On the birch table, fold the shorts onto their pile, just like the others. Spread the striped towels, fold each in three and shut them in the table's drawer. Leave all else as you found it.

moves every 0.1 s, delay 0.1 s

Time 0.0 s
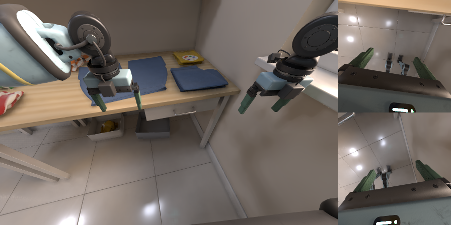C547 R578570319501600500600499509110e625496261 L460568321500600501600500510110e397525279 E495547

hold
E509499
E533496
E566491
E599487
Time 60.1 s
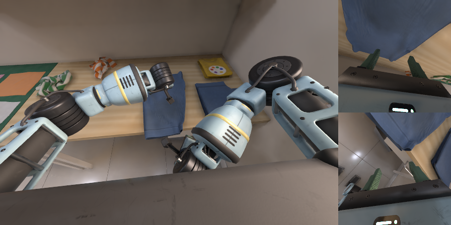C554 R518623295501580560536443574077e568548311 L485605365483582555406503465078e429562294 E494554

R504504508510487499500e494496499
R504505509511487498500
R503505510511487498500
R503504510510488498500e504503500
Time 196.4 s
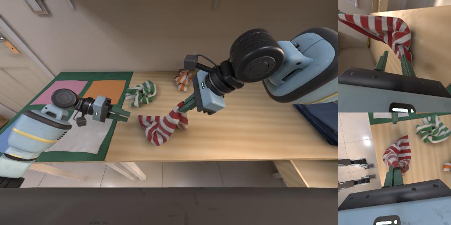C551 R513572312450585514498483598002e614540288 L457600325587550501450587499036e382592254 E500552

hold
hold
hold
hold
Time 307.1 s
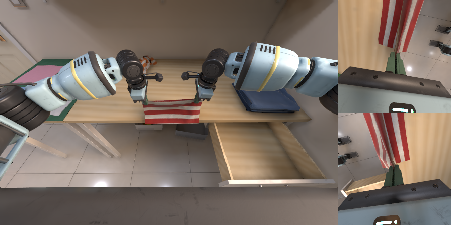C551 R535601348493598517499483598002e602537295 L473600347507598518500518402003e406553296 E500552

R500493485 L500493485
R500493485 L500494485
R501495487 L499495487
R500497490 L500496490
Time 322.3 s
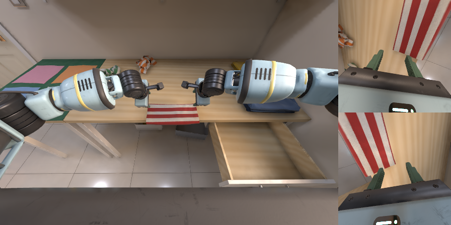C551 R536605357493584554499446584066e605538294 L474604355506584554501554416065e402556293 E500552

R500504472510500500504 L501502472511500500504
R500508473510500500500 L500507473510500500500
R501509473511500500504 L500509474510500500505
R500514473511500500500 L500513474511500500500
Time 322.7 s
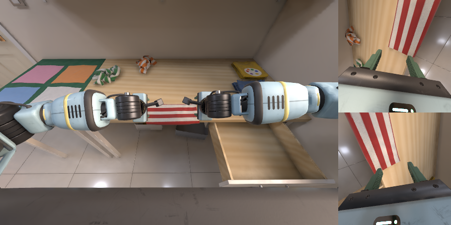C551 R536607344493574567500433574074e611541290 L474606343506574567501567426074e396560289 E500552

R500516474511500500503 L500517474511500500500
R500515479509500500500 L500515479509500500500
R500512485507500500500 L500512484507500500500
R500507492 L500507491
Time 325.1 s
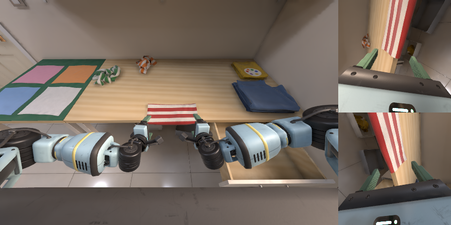C551 R534623330495547588500412547089e606564290 L477622329515547587500588453088e394578280 E500552

R497518509507502499500 L503518508507502499500
R498515511505502499500 L502514512506502499500e505505499
R498510512505501499500 L502509513505502499500
R499504512503501500500 L502504512
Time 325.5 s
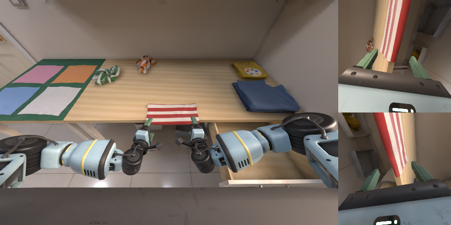C551 R532631334499536593500407536089e599573290 L478629333520535592500594465088e396583278 E500552

R499502511 L501502511
R499500513 L500500512
R499500513 L500500512
R500500513e498495504 L499500513
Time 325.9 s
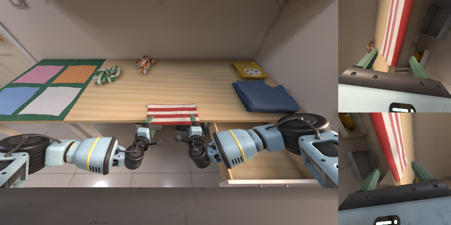C551 R532632340500534594500406534089e598573291 L478630338520534592500594466088e397583279 E500552

R501500513e498494504 L500500513
R501500512 L500500511
R500499509 L500499509
R500500504
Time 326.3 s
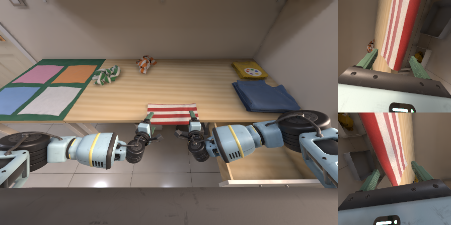C551 R532632345499534594500406534089e597571292 L478630343520534592500594465088e398582280 E500552

hold
hold
hold
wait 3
R500500499500500500487 L500500498500500500488
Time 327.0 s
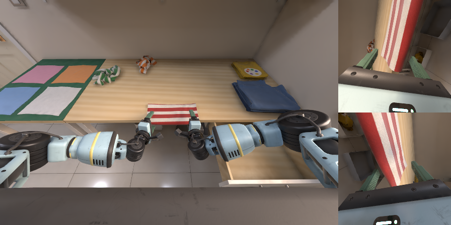C551 R532632346499535594500406535089e597571292 L478630344520534592500594465088e398581280 E500552

R500499498500500500474 L500499497500500500475
R500499497
R500498498500500500483 L500499498501500500482
R500499498 L500499498
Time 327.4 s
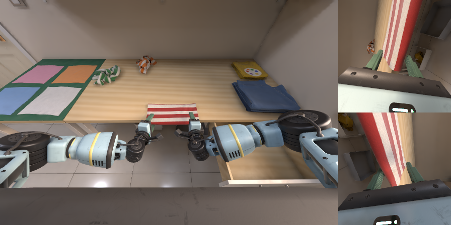C551 R532632345499535594500406535056e597571292 L478630343520534592500594466056e398582280 E500552

R500498499501500500488 L500499497500500500488
R500499498 L500498498e500496502
R501497499500500500487 L500498498500500500487
R501498498 L500499498
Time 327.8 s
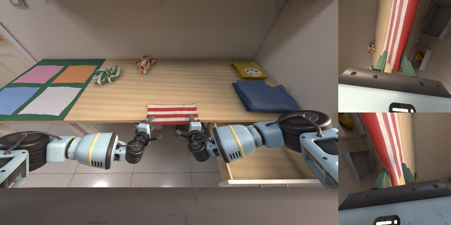C551 R532631344499534594500406534032e597571292 L478629342520533592500594466031e397581280 E500552

R500497499501500500487 L500500497500500500488
R500499498 L500499497
R500497499500500500494 L500499498500500500494
R500499498500500500493 L500499498500500500494
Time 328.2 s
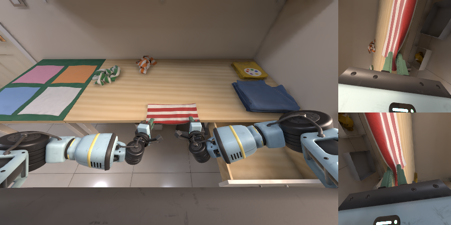C551 R532631343499534594500406534006e598571292 L478629341520533592500594466008e397581280 E500552

R500500497 L499499498
hold
hold
R500500500
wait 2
R500495499497500500500 L500495499497500500500
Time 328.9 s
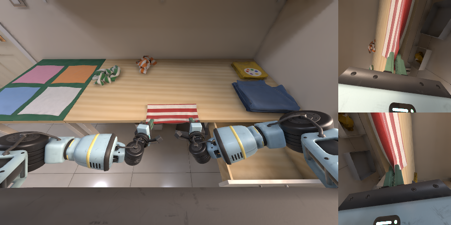C551 R532630342499534594500406534004e598571291 L478629340520533592500594466006e397581280 E500552

R500490498494500500500 L500490498493500500500
R500485497491500500500 L500485498491500500500
R500481496488500500500e508477504 L500482498489500500500
R500479496487500500500 L500481497488500500500
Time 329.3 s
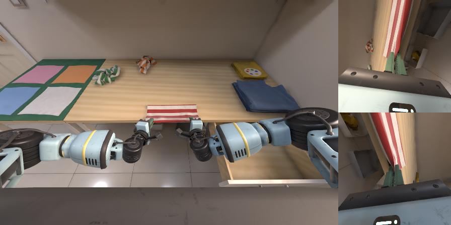C551 R532626341499542591500409542004e600567292 L478625339520541589501591458006e395577281 E500552

R500480496488500500500 L500480497487500501500
R500480496488500499500 L500480497487500501500e497474509
R500480496487500499500 L501480497487500500500e497474508
R500479496487500500500 L500480497487500500500e497476507
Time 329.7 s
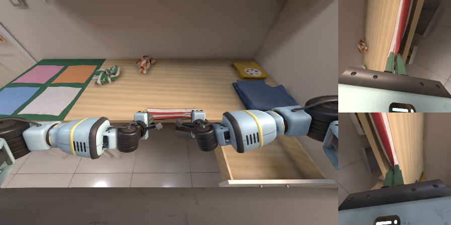C551 R532617340500558581499419558004e604556293 L478616338520557580500581442005e393568285 E500552

R500479497487500500500 L500479497487500500500e498477506
R500479497487500500500 L499479497487500500500e499477505
R500478497487500500500 L500478497487500500500e499477505
R500479496487500500500 L500480497487500500500e501479505
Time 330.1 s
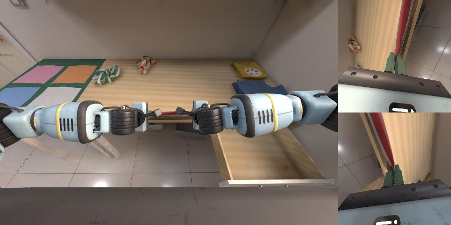C551 R532608338500573568499432573004e606546293 L478606337520571567500568427005e392557287 E500552

R500479497488500500500 L500479498488500500500e501479504
R501479498488500500500 L500478498488500500500
R501479498488500500500 L500479498488500500500
R500483498491500500500 L500483498490500500500
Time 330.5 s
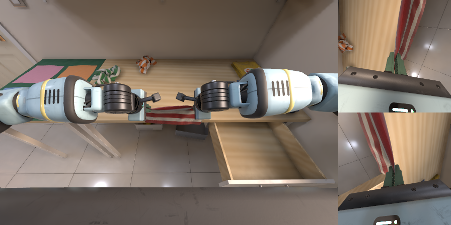C551 R532597337499586551499449586004e607536293 L478595336521584551501552414005e393546289 E500552

R499487499493500500500 L500487499493500500500
R500493499 L500493499
L500498500499500500500
hold
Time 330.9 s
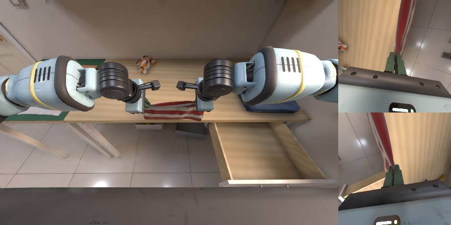C551 R532592336499590544499456590004e606534293 L478591335521588543501544410005e393544290 E500552

hold
hold
hold
B501497494
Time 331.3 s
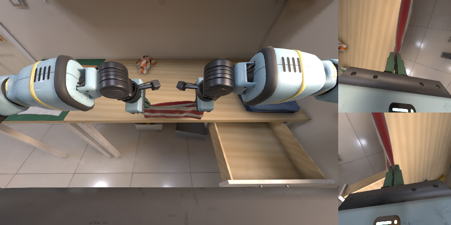C551 R532592336499590544499456590004e606534293 L478591335521588543501544410005e393544290 E500552

B501491484
B501483472
B501477462
B502472453
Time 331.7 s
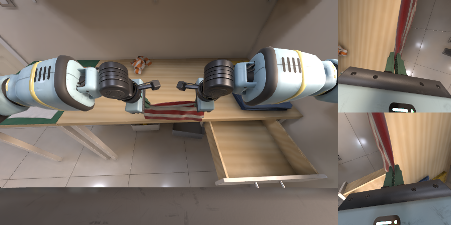C551 R532592336500590544499456590004e607534293 L478591335521588543501544410005e394544290 E500552

B502469447
B502468445
B501468445
B501469447
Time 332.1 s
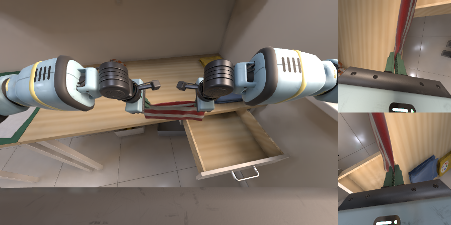C552 R532592336499590544499456590004e606534292 L478591335521588543501544410005e393544290 E500552

B501472453
B502477460
B502483470
B501490482
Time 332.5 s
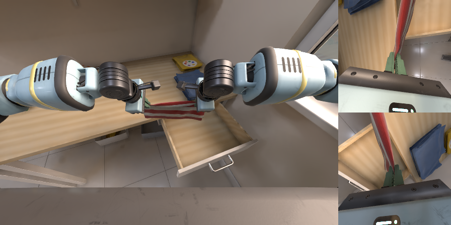C551 R532592337499590544499456590004e606534293 L478591335521588543501544410005e393544290 E500552

hold
hold
hold
hold
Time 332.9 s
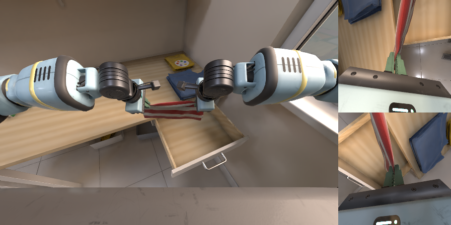C551 R532592337499590544499456590004e606534293 L478591335521588543501544410005e393544290 E500552

hold
hold
hold
hold
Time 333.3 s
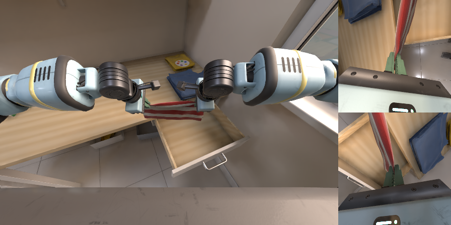C551 R532592336499590544499456590004e606534293 L478591335521588543501544410005e393544290 E500552

hold
hold
hold
hold
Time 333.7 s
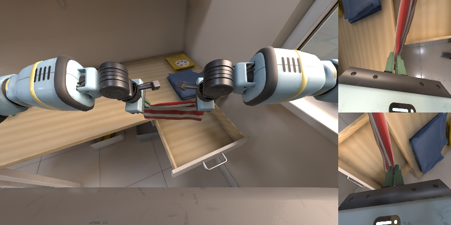C551 R532592336499590544499456590004e606534293 L478591335521588543501544410005e393544290 E500552

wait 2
R501500501 L501500500
R506500506500498500500 L507500501500498500500
R512500511500497500500 L514500502500496500500
R518501517500495500500 L522501502500495500500
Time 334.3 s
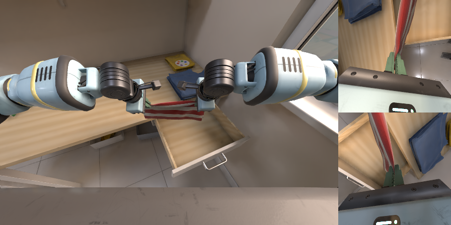C551 R533592338499590544498456590004e608534292 L479591335520588543502544410005e395544291 E500552

R522502521500493500500 L527502503500494500500
R523503522500493500500 L527503503500493501500
R522504521500493500500 L526504503500493500500
R520505520500493500500 L524505503500493500500
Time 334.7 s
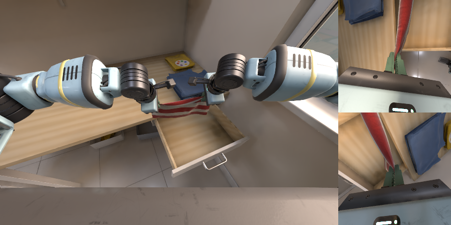C551 R542593346495590544490456589004e613536288 L490592337516588545510544411005e406545297 E500552

R519506519500493500500 L522506503500493500500
R517506517500493500500 L521507502501493500500
R515507515500493500500e506502495 L519507502501493500500e524501506
R513508513501494500500e505502496 L515507502500494500500
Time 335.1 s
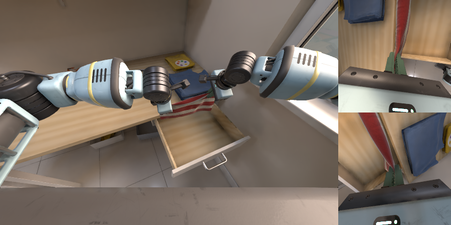C551 R551596354491590542480457588004e617538285 L500594338511588547520544412005e418547301 E500552

R511508511501494500500e505503496 L513508502500494500500
R508509508500493500500 L510510501500493500500
R506509507500493500500 L507509501500493500500
R503510504500495500500 L503510500500495500500
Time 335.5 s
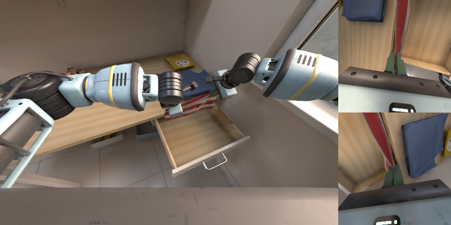C551 R556600360486590541470456585004e619540284 L506599339505588548530544415005e428548302 E500552

R501511502500497500500 L501511500500496500500
R499514501500498500500 L500513500
R499516501 L500516500
R500519500 L500520500
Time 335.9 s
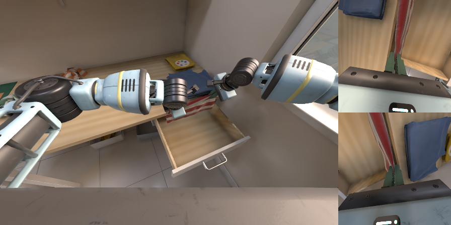C551 R556605361484590541466456583004e619542284 L507603339503588548534544417005e430551302 E500552

R500521500 L500522500
R500524500 L500524500
R500526501 L500526500e502510498
R500528501 L500527500
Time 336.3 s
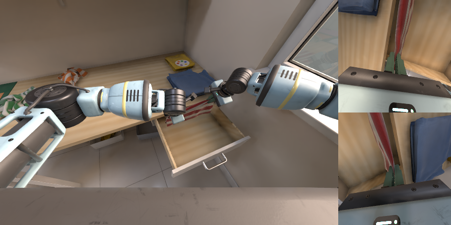C551 R556614361484590541466456583004e618547285 L507613339503588548534544417005e430556302 E500552

R499527501 L500527500
R500524500 L499524501
R500517500e497505502 L500517501
R500509500 L500509500
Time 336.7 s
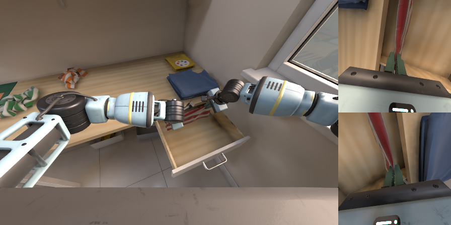C551 R556627361484590541466456583004e616553286 L507625339503588548534544417005e431563300 E500552

hold
hold
hold
hold
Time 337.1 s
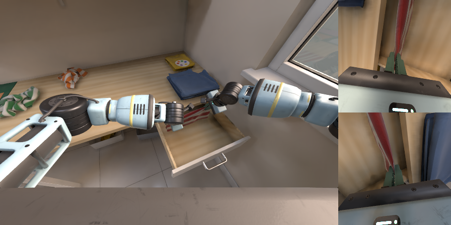C551 R556628361484590541466456583004e615552286 L507627339503588548534544417005e431563300 E500552

hold
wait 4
R499502505 L498502505
R498505510501500501500 L497505510501500500500
R496508512 L497508512
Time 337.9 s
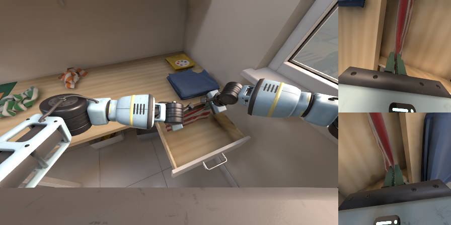C551 R556628362484590541466456583004e615553287 L507627340503588548534544417005e431563300 E500552

R496509511502500501500 L497509511502500501500
R498508507 L499509507
R500509502502500500500 L500509501501500501500
R502509495501500500500 L502510495
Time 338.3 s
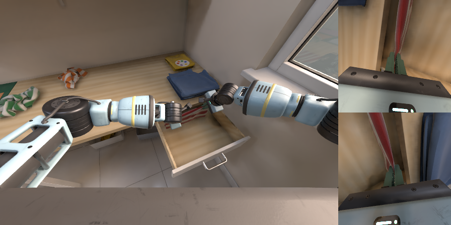C551 R555632366483589543467454582004e612555288 L506631344502587550533546418005e432565300 E500552

R504510490 L504510490
R505509489 L505509488e504503499
R505510488 L505509488
R505509488 L505509488
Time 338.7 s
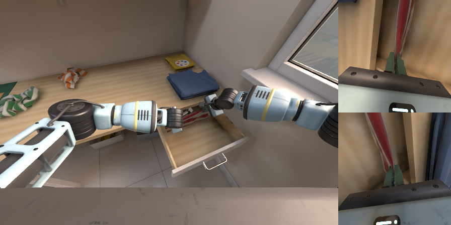C551 R556636363482588543467453582004e614558286 L507635341502587550533547418005e433567299 E500552

R505509488 L504509488
R505509489 L504508489
R505510489 L505509488
R504509489499500500500 L505510488499500499500
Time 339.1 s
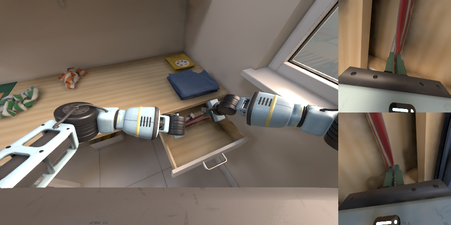C551 R559641357483588543467453582004e618560283 L509639335502587550533547418005e436571298 E500552

R504510490498500499500 L504510490
R504511490498500499500 L504510490498500499500
R504511490497500499500 L504511489497500499500
R504511490497500499500 L504511490497500499500
